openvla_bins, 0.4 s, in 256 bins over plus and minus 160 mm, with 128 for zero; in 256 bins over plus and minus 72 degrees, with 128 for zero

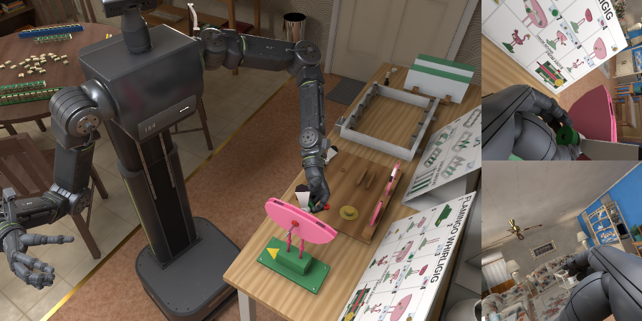R -350 181 689, 98 14 13, 7 40 -91, 81, tips 13 -10 103, 18 89 104, 3 90 105, -11 90 102, -24 88 86. L 184 117 958, -57 59 -57, -65 -75 -12, 18, tips 12 -23 104, 21 -53 106, 5 -54 105, -8 -34 52, -17 -33 48. Base. Camera 981, -4 -71 -70

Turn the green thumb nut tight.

128 128 128 128 128 128 255 128 128 128 128 128 128 128 128 128 128 128 128 128 128 128 127 128 127 106 152 105 8 128 128 128 128 128 128 128 128 128 128 128 127 128 128 126 128 128 128
